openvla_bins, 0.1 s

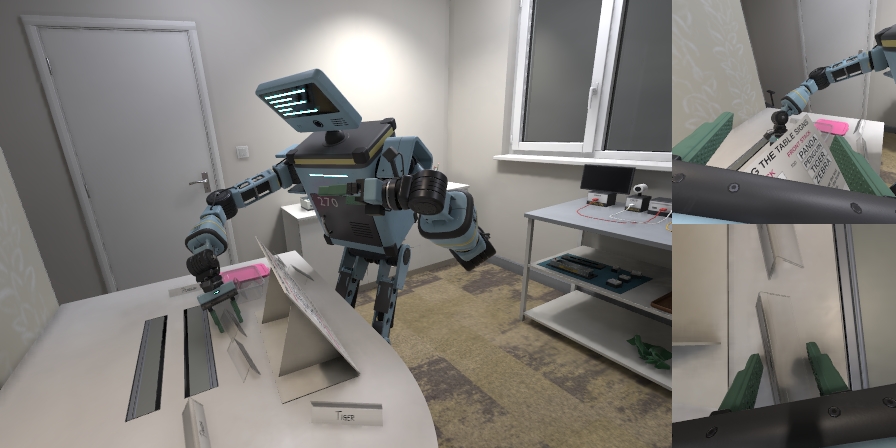R -325 309 1013, 43 90 -4, -82 37 -44, 50. L 6 -65 760, -85 -1 52, 52 11 85, 110. Base. Camera 580, -8 -95 -29

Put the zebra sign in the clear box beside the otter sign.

128 128 128 128 128 128 118 128 128 128 128 128 128 255 128 128 128
